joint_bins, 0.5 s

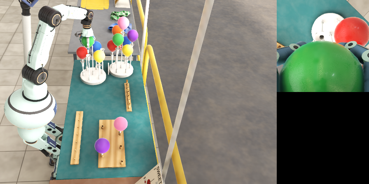R joints -44 13 95 -6 67 -41, 344 319 364, 0 0 -100, 5 100 0, 51, tips 0 -37 146, 28 15 145, -28 16 146. Torso joints 271. Base. Camera 161 -1459 1435, 25 72 -65, 96 -26 8

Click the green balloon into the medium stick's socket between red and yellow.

131 135 142 127 108 128 65 128 128 128 128 128 128 128 128 128 128 128 128 128
